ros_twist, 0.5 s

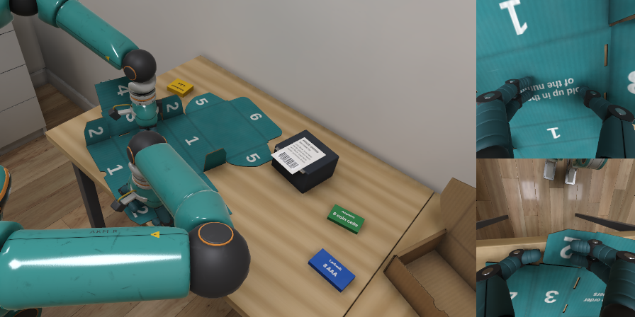R 401 -98 2, -2 13 -99, -20 97 14, 40, tips 0 -29 129, 12 28 131, -12 28 131. L 515 87 19, 1 -1 -100, 35 94 -1, 71, tips 0 45 146, 12 -44 146, -12 -44 147. Base. Camera 168 -622 768, 48 51 -71, 78 -62 8

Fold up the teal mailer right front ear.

right_twist: {linear: {x: 0.002, y: 0.020, z: 0.001}, angular: {x: 0.00, y: 0.00, z: 0.00}}
right_gripper: {position: 0.040}
right_thumb: {thumb_x: 0.000, thumb_y: 0.002, thumb_z: 0.002}
right_index: {index_x: 0.000, index_y: 0.000, index_z: 0.000}
right_middle: {middle_x: 0.000, middle_y: 0.000, middle_z: 0.000}
left_twist: {linear: {x: 0.000, y: 0.000, z: 0.000}, angular: {x: 0.00, y: 0.00, z: 0.00}}
left_gripper: {position: 0.077}
left_thumb: {thumb_x: 0.000, thumb_y: 0.000, thumb_z: 0.000}
left_index: {index_x: 0.000, index_y: 0.000, index_z: 0.000}
left_middle: {middle_x: 0.000, middle_y: 0.000, middle_z: 0.000}
cmd_vel: {linear: {x: 0.000, y: 0.000}, angular: {z: 0.000}}
